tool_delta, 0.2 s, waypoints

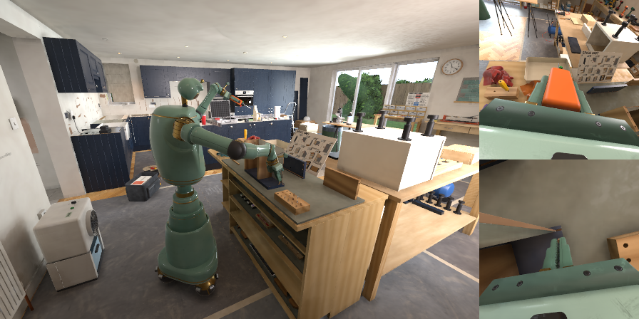R 239 512 1130, 35 92 15, 40 -1 -92, 4. L -25 72 1822, 86 49 16, 17 2 -98, 42. Base. Camera 1431, 0 32 95, 100 1 0

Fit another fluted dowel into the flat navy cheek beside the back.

R495500514500499500496 L501500501500500500490 B500500500
